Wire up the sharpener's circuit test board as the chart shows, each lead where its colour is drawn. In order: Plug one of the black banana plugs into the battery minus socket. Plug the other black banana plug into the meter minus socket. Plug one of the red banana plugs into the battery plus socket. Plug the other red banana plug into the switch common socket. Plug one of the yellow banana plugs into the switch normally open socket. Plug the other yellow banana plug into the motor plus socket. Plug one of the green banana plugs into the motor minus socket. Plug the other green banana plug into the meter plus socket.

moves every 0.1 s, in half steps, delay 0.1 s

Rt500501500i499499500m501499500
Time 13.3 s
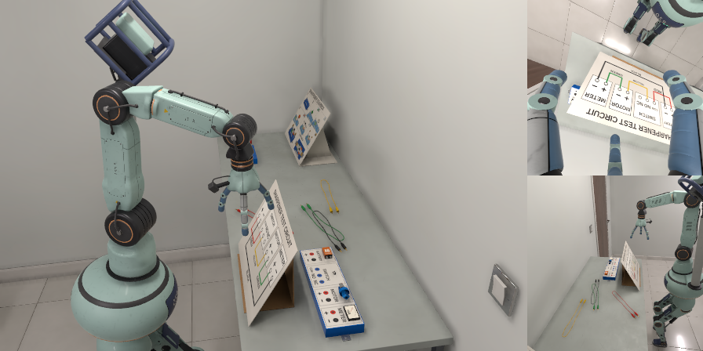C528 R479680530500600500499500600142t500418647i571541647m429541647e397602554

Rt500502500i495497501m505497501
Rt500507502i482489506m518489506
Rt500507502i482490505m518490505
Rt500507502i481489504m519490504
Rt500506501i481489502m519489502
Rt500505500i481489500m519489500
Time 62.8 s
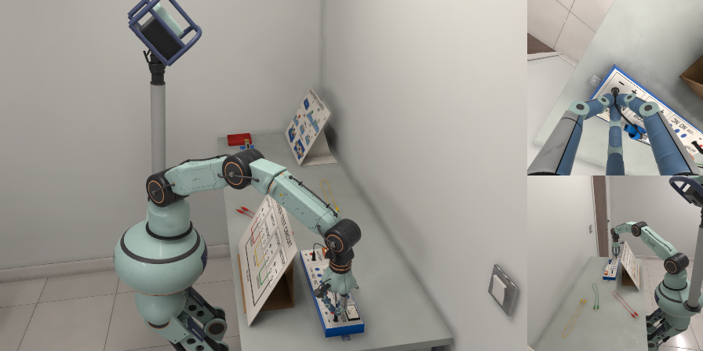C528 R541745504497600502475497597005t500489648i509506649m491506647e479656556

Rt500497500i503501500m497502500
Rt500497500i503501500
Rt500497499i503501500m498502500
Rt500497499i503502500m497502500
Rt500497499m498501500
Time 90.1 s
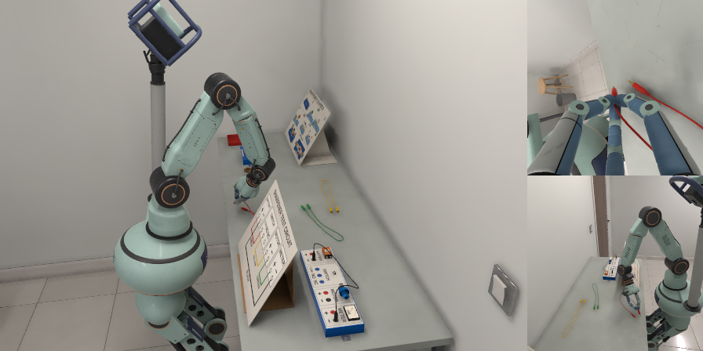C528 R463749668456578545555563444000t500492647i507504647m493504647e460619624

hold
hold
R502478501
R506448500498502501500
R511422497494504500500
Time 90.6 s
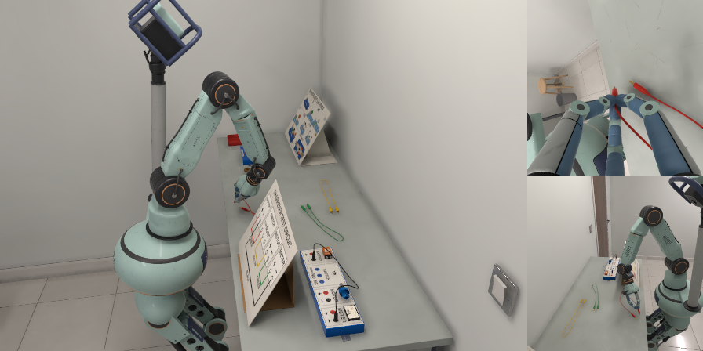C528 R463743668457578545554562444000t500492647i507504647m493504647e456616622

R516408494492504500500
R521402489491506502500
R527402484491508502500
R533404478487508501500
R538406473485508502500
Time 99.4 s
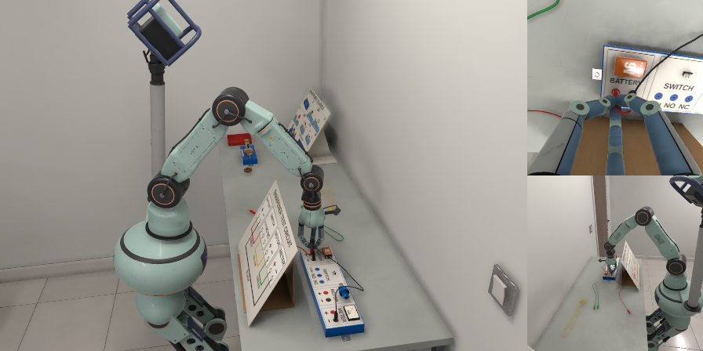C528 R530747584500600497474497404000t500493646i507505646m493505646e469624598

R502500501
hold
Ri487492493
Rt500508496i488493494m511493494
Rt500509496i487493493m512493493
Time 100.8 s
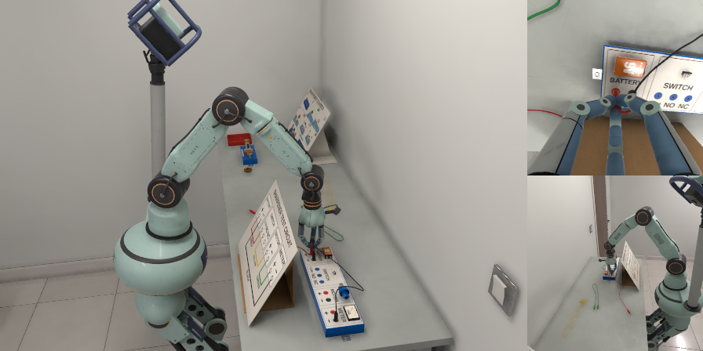C528 R530746584499600497474497404000t500493647i508505647m493505647e469623598

R500494500i488493493m511493493
Rt500506497i491495496m507495496
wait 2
Rt500497500i502502500m498502500
hold
Rt500497500m498502500
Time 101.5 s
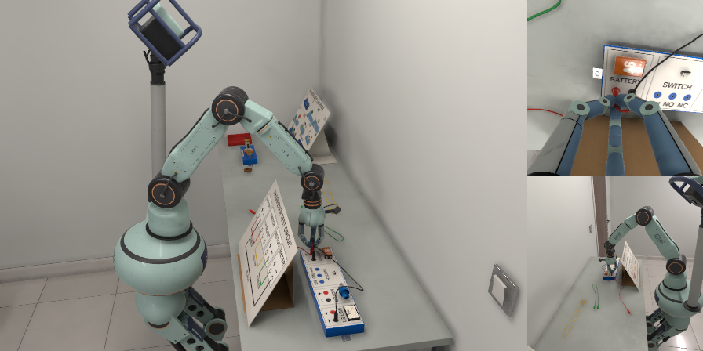C528 R530745584499600497474497404003t500491647i508505647m492506647e468623598

Rt500497500i503501500m497501500
Rt500497500i503501500m497501500
Rt500497500i503501500m497501500
Rt500497500i503502500m497501500
Rt500497500m497501500
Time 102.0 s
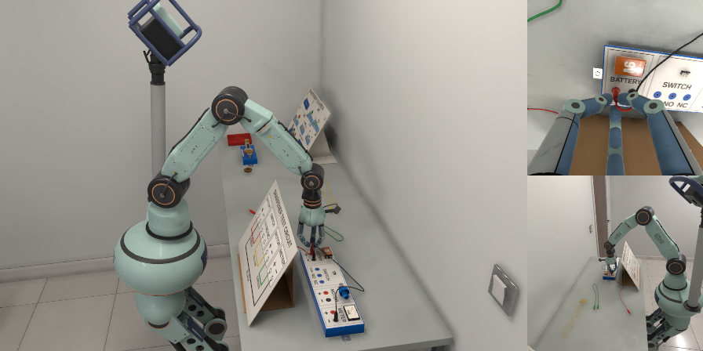C528 R530745584499600497474497404010t500487647i512506647m489507647e468623598

Rt500497500i502502500m497501500
Rt500497500i502502500m498501500
Rt500497499i502501500
Rt500497499
Rt500497499
R500492500t500495500
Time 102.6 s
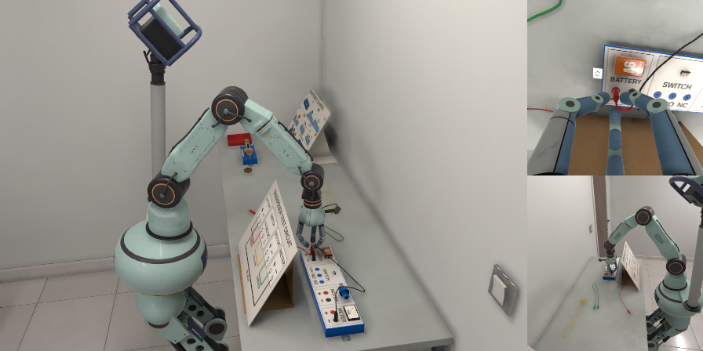C528 R530745584499600497474497404019t500481646i515508647m486508647e468623598

R500464500t500494501
R501436502t500494501
R507414506500496500500t500494501
R510404509502492501500t500494501
R508400517501488502500t500494501
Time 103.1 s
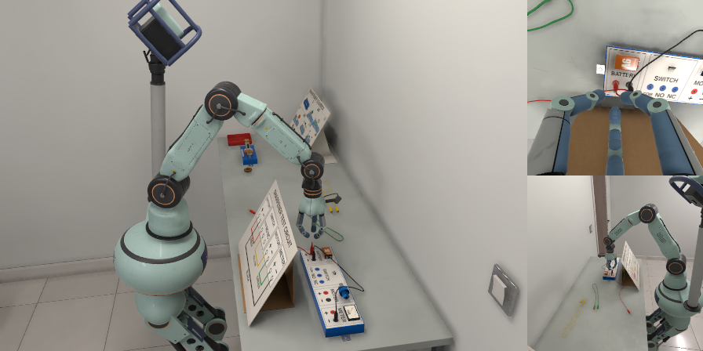C528 R531730585500600497476497403025t500473647i515508647m485508647e460617600

R504400526499486502500t500494500
R496404538500486500500t500494500
R488410546502484501500t500494500
R481418557501480502500t500494500
R472428567501478502500t500494500
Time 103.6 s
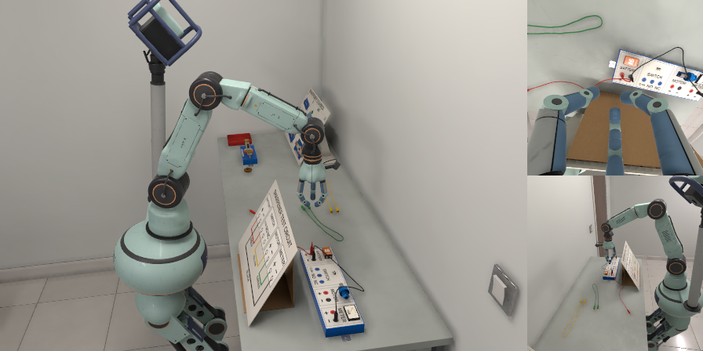C528 R531704594500600497490497401031t500464647i515508647m485508647e448610605

R463442577501476502500t500494500
R457456584502474501500t500494500
R453472585502474501500t500494500
R450484588501472502500t500494500
R445500589501472502500t500494499
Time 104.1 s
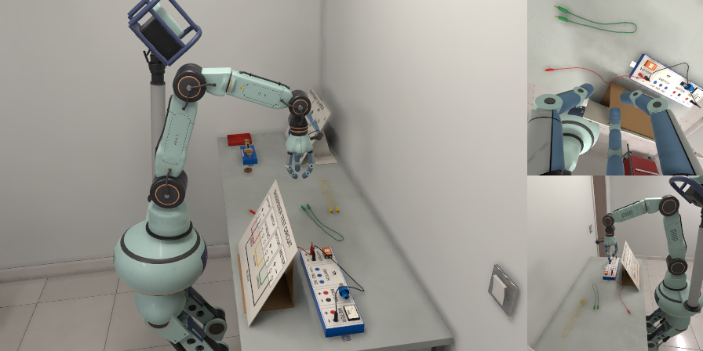C528 R519691616500600498513498401037t500455647i515508647m485508647e434605609

R444514589504474501500
R445526585504476501500
R444536578501476502500
R447548575502476501500
R448556571502478501500
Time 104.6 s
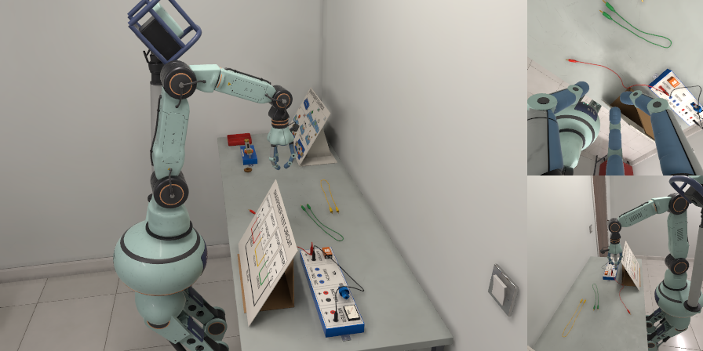C528 R504697639500600498537498407040t500450647i515508647m485508647e428604610

R448564565504480501500
R452572558504480501500
R453582552502482501500
R457588545502484501500
R461590537502484501500
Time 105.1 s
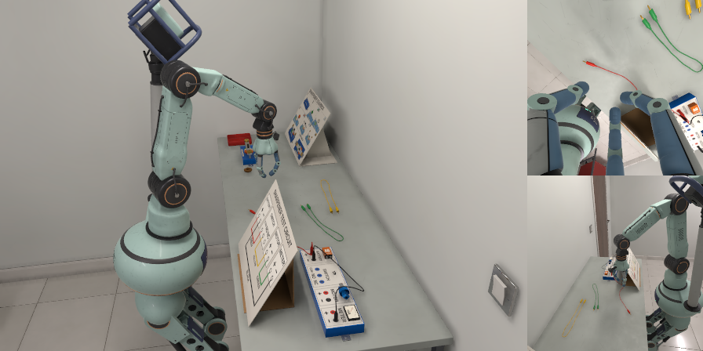C528 R491714654500600499553499415040t500450646i515508647m485508647e430605613

R465592530502486501500
R470594521502488501500
R474590514502490501500
R479580509502492501500
R485568502
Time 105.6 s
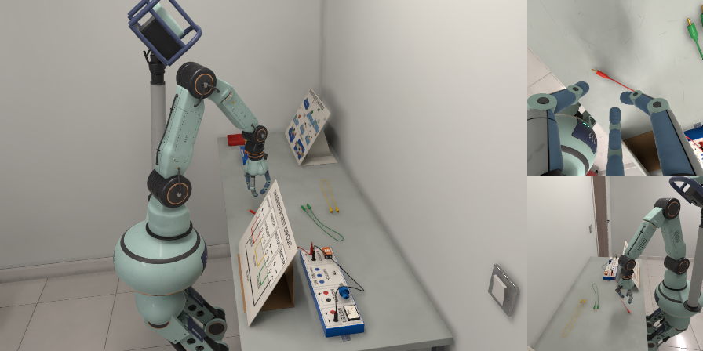C528 R481741662500600499564500423040t500450646i515508647m485508647e444611625

R492556500502498499500
R496544501
R498522499
R500506500
hold
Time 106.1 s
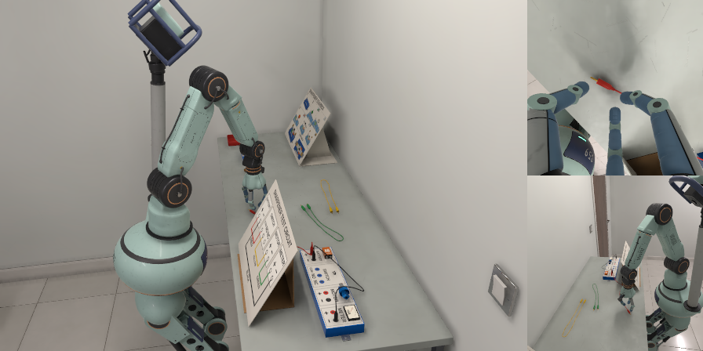C528 R480752662500600500565500424040t500450646i515508647m485508647e449614630

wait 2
R500502500
R501506498
R501510498
R502510501
R502510501
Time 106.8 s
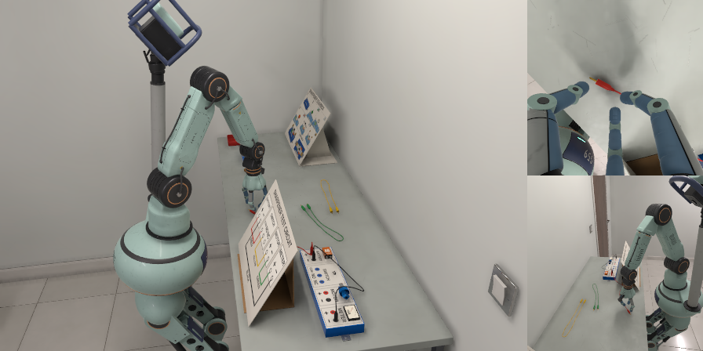C528 R480754662500600500565500424040t500450646i515508647m485508647e450615631

R502510499
R501512498
R500512500498500499500
R502512501
R502512501500502500500
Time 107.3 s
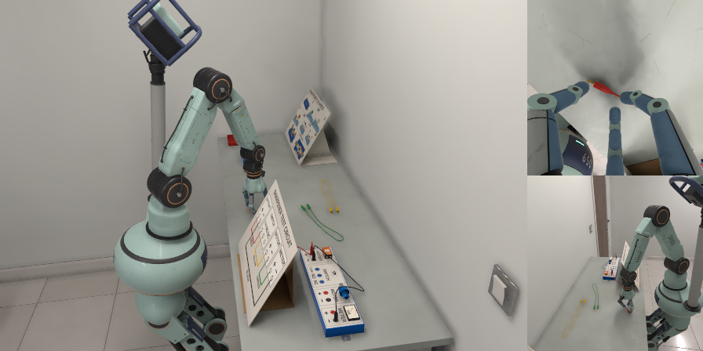C528 R480757662500600499565499424040t500450646i515508647m485508647e453617633

R501510498
R501510498
R500510500
R500510500
R500508500
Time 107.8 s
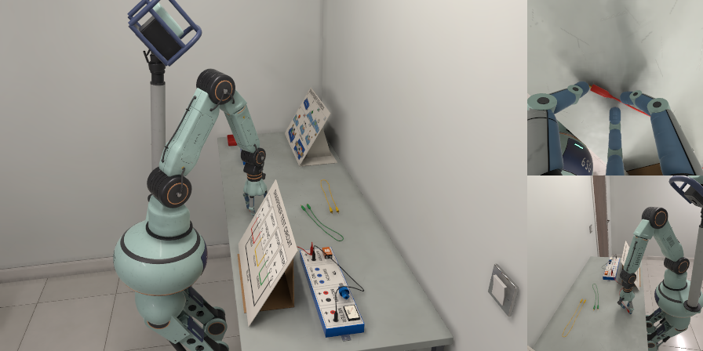C528 R480760662500600500564500423040t500450646i515508647m485508647e455619634

R500506500
R500506500
R500506500
R500506500
R500500500t500500501
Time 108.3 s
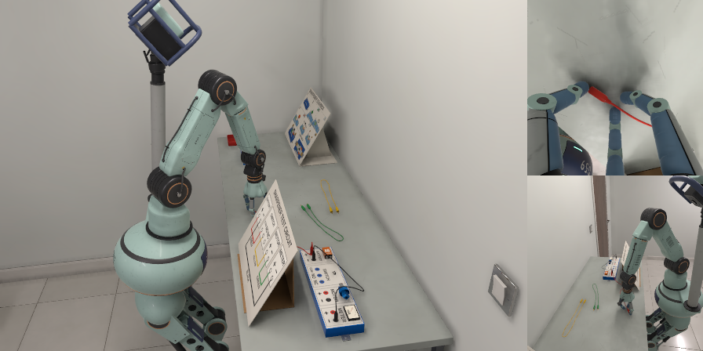C528 R480761662500600500564500423040t500449646i515508647m485508647e455619635

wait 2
Rt500501501
Rt500501500
Rt500501499
hold
Rt500500498
R500502500
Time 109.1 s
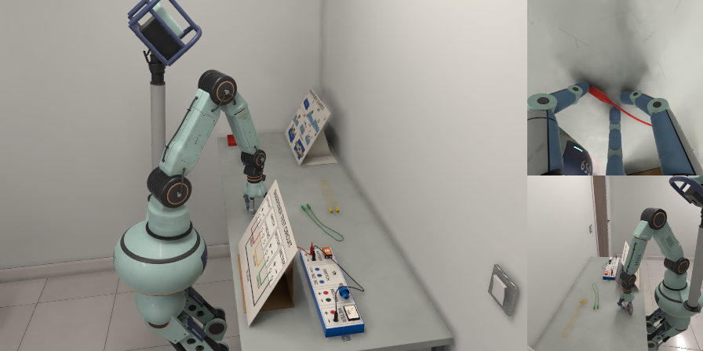C528 R480761662500600500564500423040t500450646i515508647m485508647e455619635

hold
Rt500500501
Rt500502502
hold
Rt500499501i497499500m503499500
Rt500500501
hold
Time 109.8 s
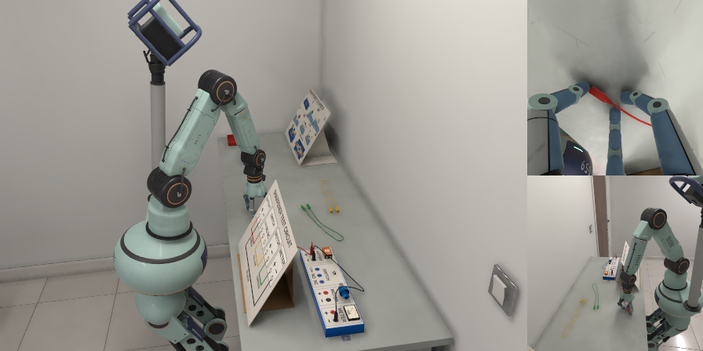C528 R480761662500600500564500423039t500450647i514508647m486508647e455619635

Ri498498500m502498500
Rt500500499i498498500m502498500
Ri498498500m502498500
Rt500499498i497499500m503499500
Ri497499500m503499500
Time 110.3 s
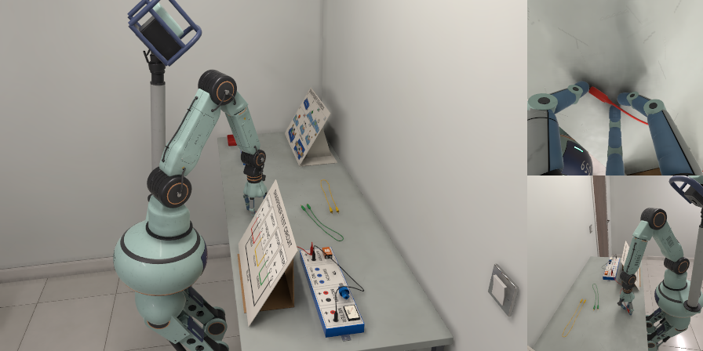C528 R480761662500600500564500423034t500449646i511506647m490506647e455619635

Rt500500499i497499500m503498500
Rt500501501i497498500
Rt500502502
hold
Rt500502502
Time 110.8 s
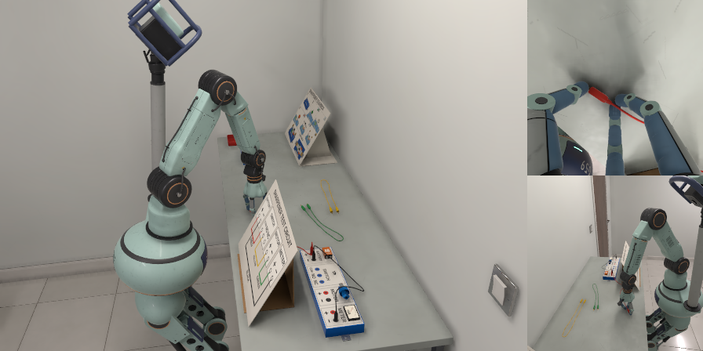C528 R480761662500600500564500423029t500450647i507504647m492504647e455619635

hold
R500494500501500502500
R497486503503500503500t500501499i500500499
R494482507507500506500t500499498
R491482510510500509500
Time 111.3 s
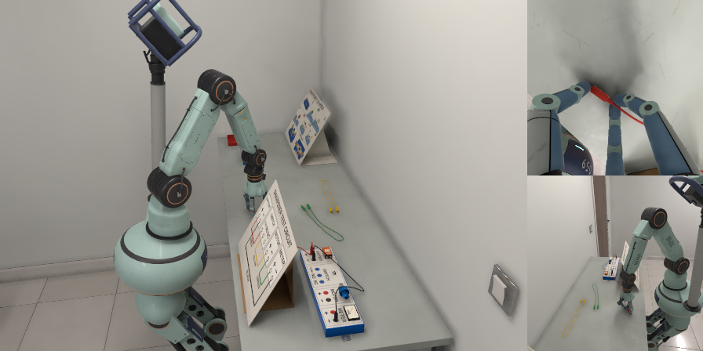C528 R480759662498600502564503423028t500451647i507504647m492504647e454618633

R490482514515500512500
R488482515519500515500t500499500
R485482517520500518500
R485482519522500518500
R484484521524500519500
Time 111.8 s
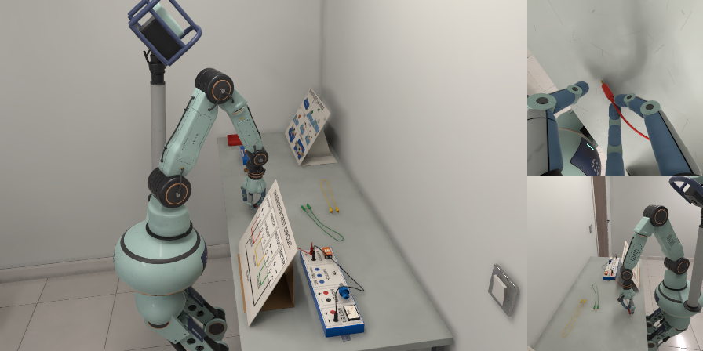C528 R476754667485597517562523425029t500449646i508504647m492504647e454616629

R484486521524500519500
R484488521524498519500
R485490519522498518500
R487492519520500518500
R487492517521500516500
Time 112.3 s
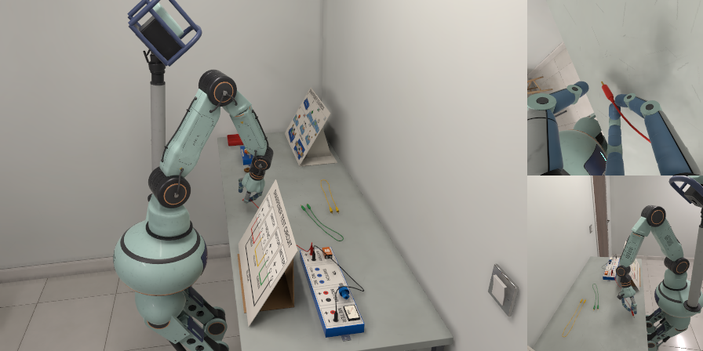C528 R471750673469588536557548433029t500449646i508504647m492504647e458618627

R488494513517500515500
R491496510513500512500
R494498509510500509500
R495498505507500506500
hold
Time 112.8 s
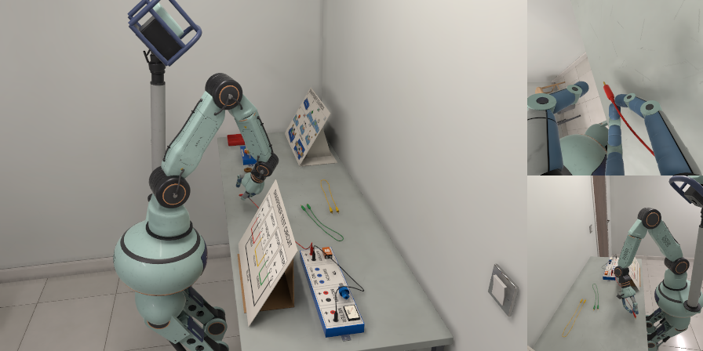C528 R469749676460579546551561440029t500449646i508504647m492504647e461620627

hold
R500500500
hold
hold
R500500500505494503500
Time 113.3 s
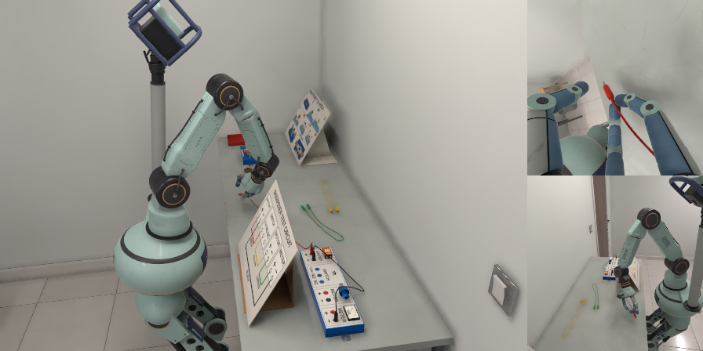C528 R468749676459578547550562440029t500449646i508504647m492504647e462621627

R502500499514484510500
R504502499517478513500
R504504499517478513500
R504502499517478515500
R502502499517478515500
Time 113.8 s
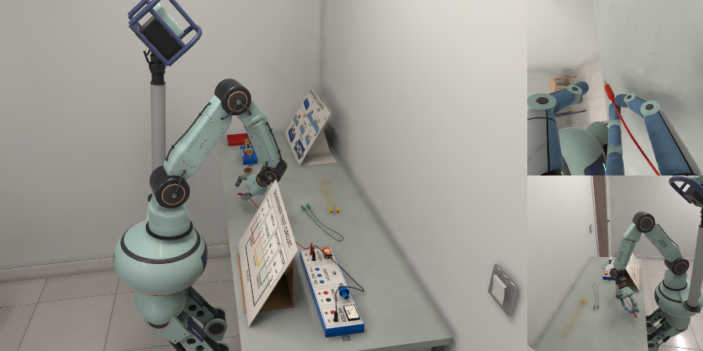C528 R468749676446569549552573455029t500449646i508504647m492504647e469627628

R502502499512484509500
hold
hold
hold
hold
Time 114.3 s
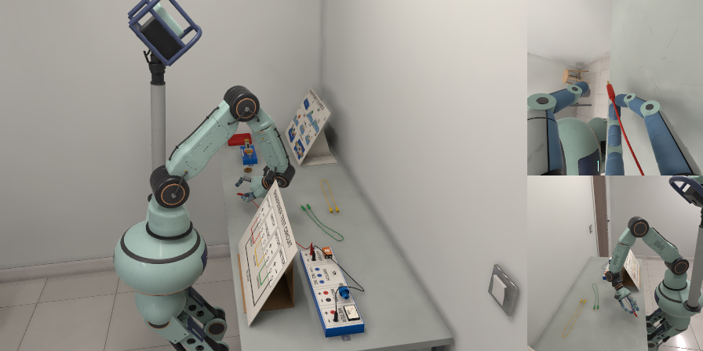C528 R469749676436560548551580468029t500449646i508504647m492504647e475632629

Rt500502500
Rt500506501
Rt500503502
Rt500503502
Rt500503501
Rt500503501
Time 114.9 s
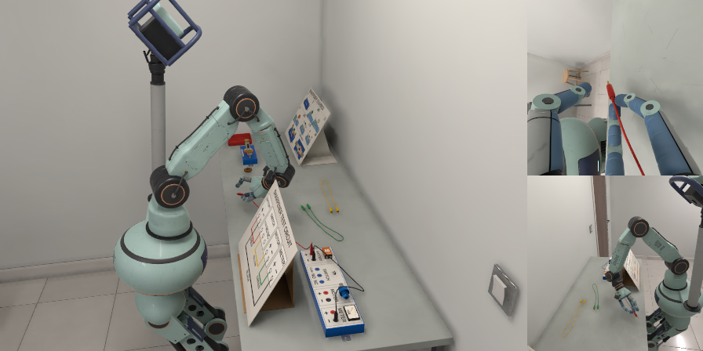C528 R469749676436560548551580468026t500453648i508504647m492504647e475632629

Rt500503501
Rt500503501
Rt500504501
hold
Rt500504501
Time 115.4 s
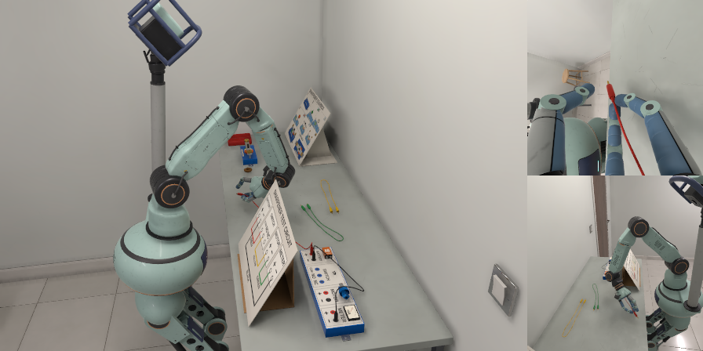C528 R469749676436560548551580468023t500459650i508504647m492504647e475632629

Rt500504501
Rt500504501
Rt500505500
Rt500506500
Rt500506500
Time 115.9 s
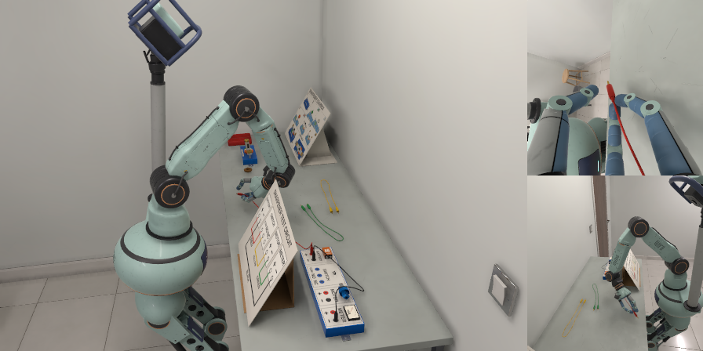C528 R469749676436560548551580468019t500464651i508504647m492504647e475632629

Rt500506500
Rt500507499
Rt500507499
Rt500507499
Rt500506499
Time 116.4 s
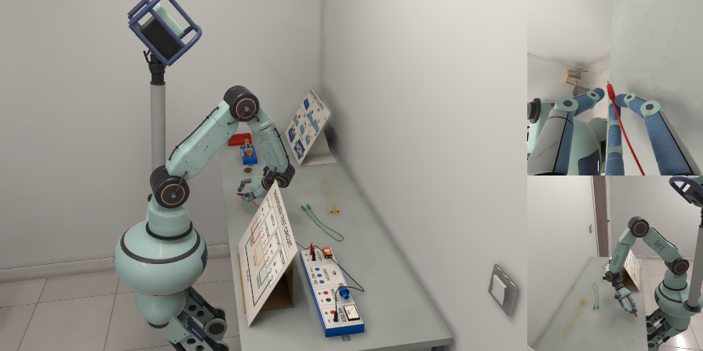C528 R469749676436560548551580468012t500475650i508504647m492504647e475632629

Rt500506499
Rt500506499
Rt500506499
Rt500506498
Rt500507498
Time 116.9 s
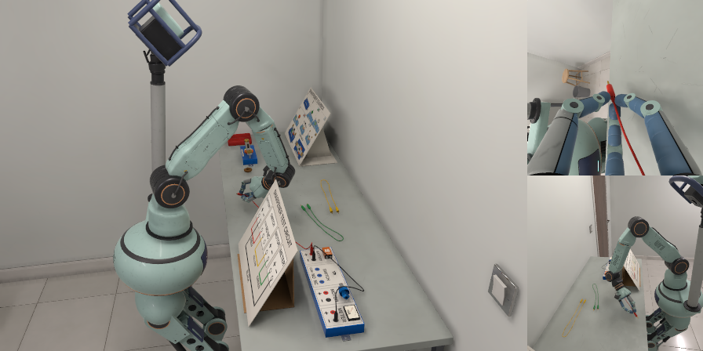C528 R469749676436560548551580468005t500485648i508504647m492504647e475632629

Rt500506498
Rt500506498i499500500
Rt500503499i500499500m502499499
Ri498498499m504498498
Rt500505497i493496496m508495495
